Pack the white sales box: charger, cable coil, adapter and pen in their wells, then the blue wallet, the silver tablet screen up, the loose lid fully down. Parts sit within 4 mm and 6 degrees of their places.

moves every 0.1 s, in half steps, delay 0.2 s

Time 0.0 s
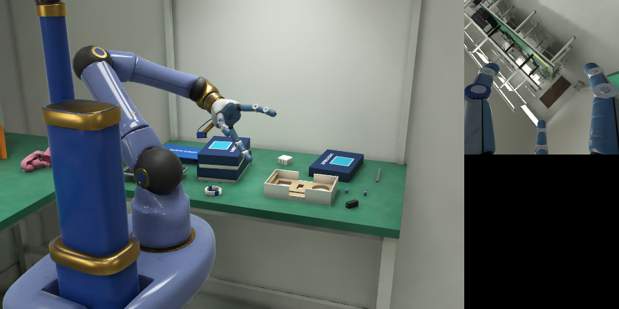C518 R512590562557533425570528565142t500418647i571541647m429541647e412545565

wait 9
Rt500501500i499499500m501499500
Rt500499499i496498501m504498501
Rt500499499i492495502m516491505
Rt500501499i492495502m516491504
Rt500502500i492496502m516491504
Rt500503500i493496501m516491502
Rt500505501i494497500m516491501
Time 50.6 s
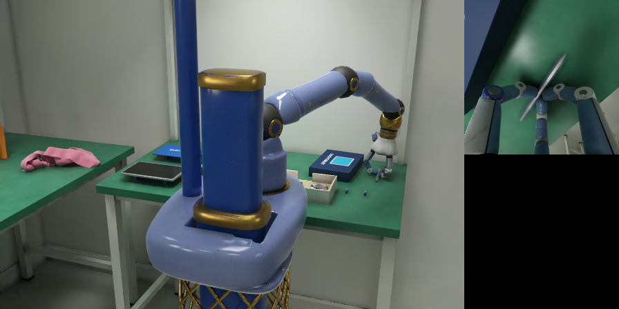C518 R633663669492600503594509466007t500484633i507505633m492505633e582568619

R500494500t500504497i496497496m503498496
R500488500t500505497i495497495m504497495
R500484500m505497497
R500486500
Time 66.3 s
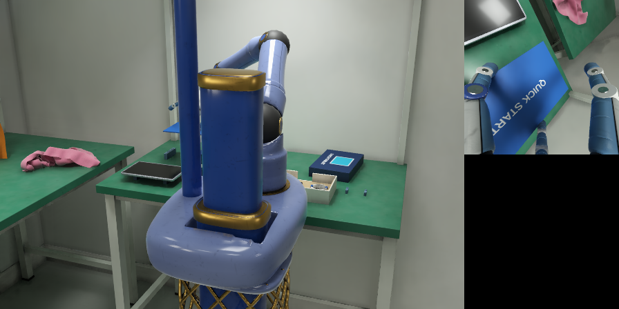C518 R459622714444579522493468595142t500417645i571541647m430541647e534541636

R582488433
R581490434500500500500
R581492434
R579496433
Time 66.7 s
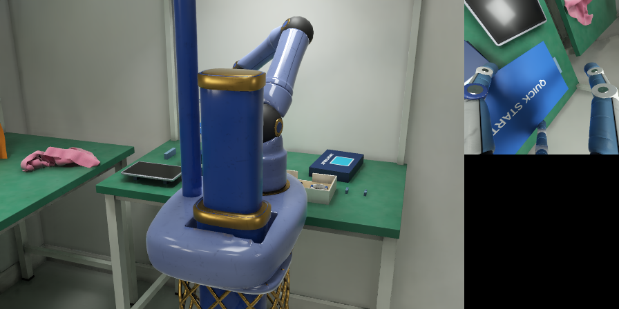C518 R477618699444579523494468594142t500417645i571541647m430541647e549531622

R581498434
R581498434
R582502433501500502500
R579506433
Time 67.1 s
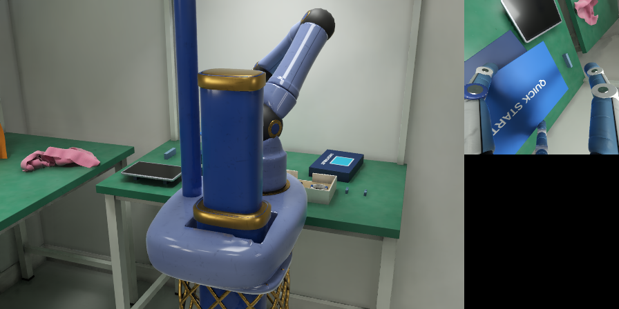C518 R495617684444579524494467594142t500417645i571541647m430541647e561525607

R581510434e552506426
R579514435e547512427
R579518435e540512428
R579522435501500502500e534514427
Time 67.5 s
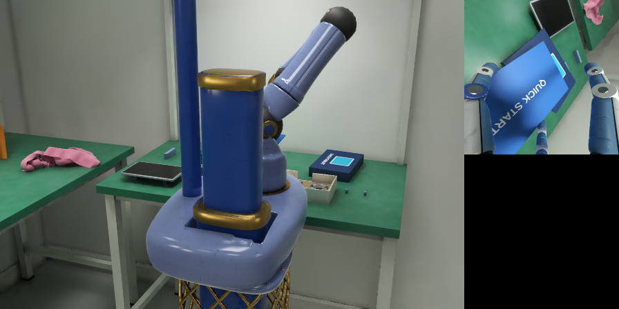C518 R512618669444579525495466594142t500417645i571541647m430541647e572524590

R576530438e532518434
R573540440
R573546440
R571548442500500500500
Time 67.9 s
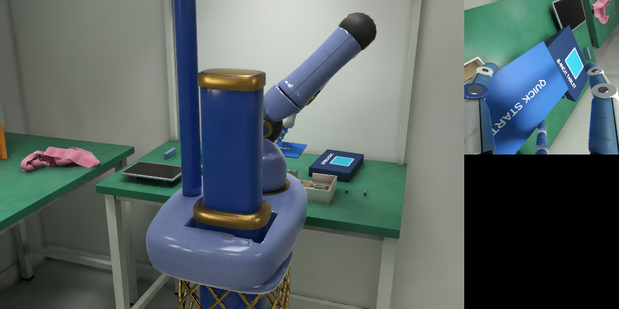C518 R530623655443578526495465593142t500417645i571541647m430541647e581528574

R563544448
R555540457
R535534473
R516528488
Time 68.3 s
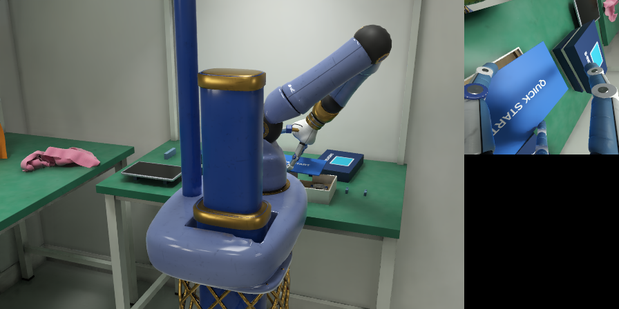C518 R546635641443578527495464593142t500417645i571541647m430541647e588536560

R505516496
R500506500
R500502500
hold
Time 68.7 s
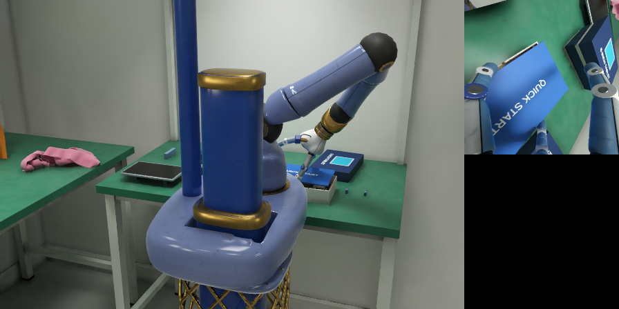C518 R550640638443578526495465593142t500417645i571541647m430541647e589538560

hold
hold
hold
R501506502503502500500
R501512502
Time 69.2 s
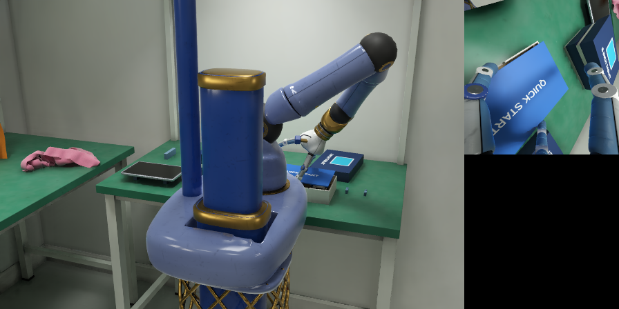C518 R550640638443578526495465594142t500417645i571541647m430541647e589538560

R500512500
R500510500
R500506497
R502504496
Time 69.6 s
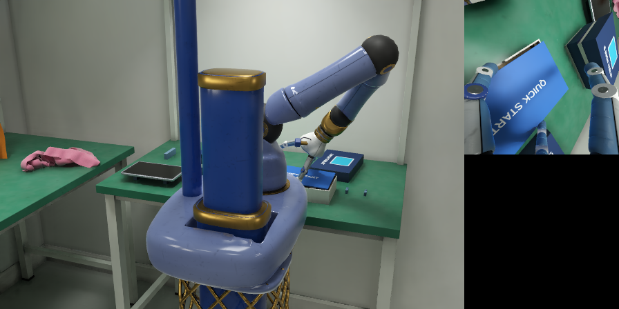C518 R550642638443578528496464593142t500417645i571541647m430541647e590540560

R502502496
R503500495
R502504496497500500500
R500508500493500498500
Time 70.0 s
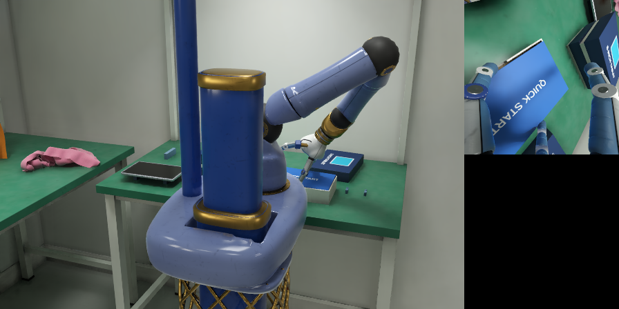C518 R550644638443578528496464593142t500417645i571541647m430541647e591540560

R500508503493500498500
R500508503493500498500
R500510503
R498512504
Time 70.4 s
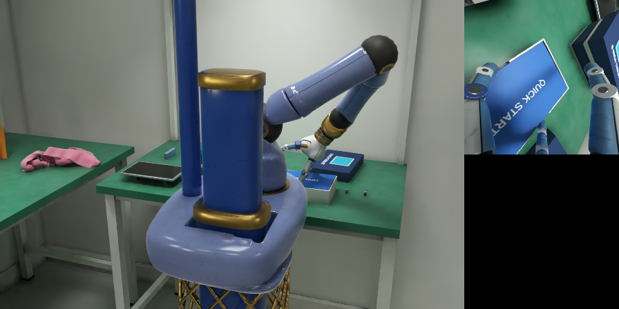C518 R550645637444579525496467594142t500417645i571541647m430541647e590540563

hold
R500502500
R500500500
hold
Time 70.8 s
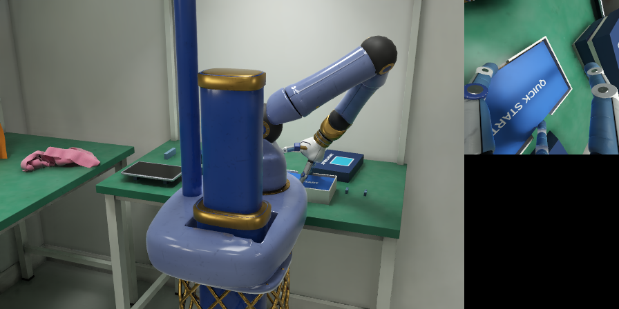C518 R550647638444580524495469595142t500417645i571541647m430541647e591541565

hold
Rt500485492m488507493
Rt500480488m485509491
Rt500480487m486509491
Rt500492495
Rt500503503m499500500
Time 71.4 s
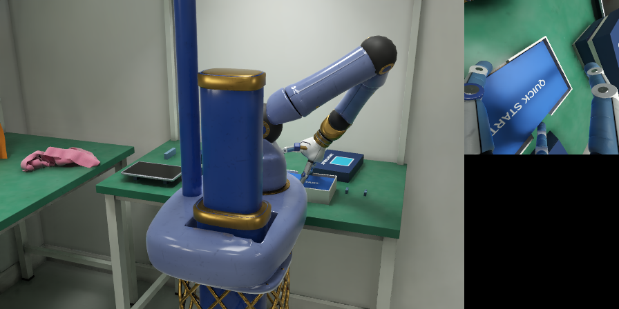C518 R550647638444580523495469595142t500406640i571541647m422545643e591541565

Rt500508506m502498502
Rt500507505
Rt500504503
Rm501499501
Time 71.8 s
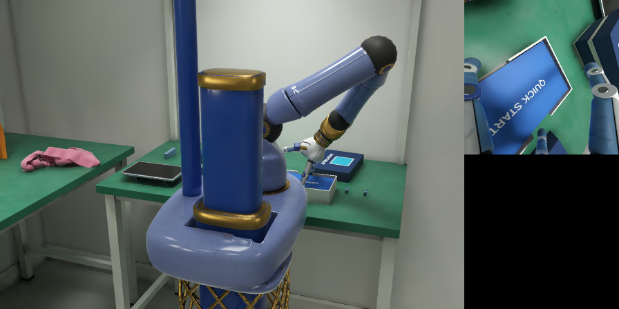C518 R550647638445580523495469595142t500401637i571541647m416549639e591541565

Rt500501501
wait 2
R497476500
R487454503
R456450512
